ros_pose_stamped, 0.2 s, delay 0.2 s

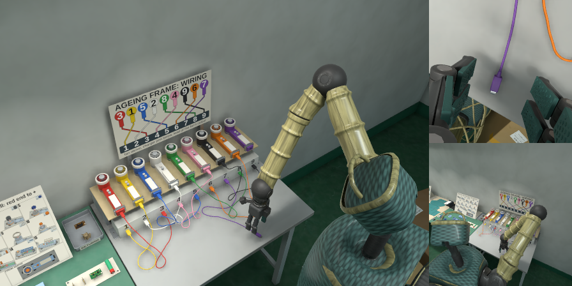R 508 -147 75, 0 1 -100, 10 -99 0, 65. Camera -10 711 1464, 49 -54 -68, -73 -69 2
pose: {position: {x: 0.5075, y: -0.1474, z: 0.0751}, orientation: {x: -0.999, y: -0.050, z: -0.002, w: 0.002}}
gripper: {position: 0.0649}

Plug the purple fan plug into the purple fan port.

pose: {position: {x: 0.5044, y: -0.1485, z: 0.0505}, orientation: {x: -0.999, y: -0.040, z: -0.002, w: 0.002}}
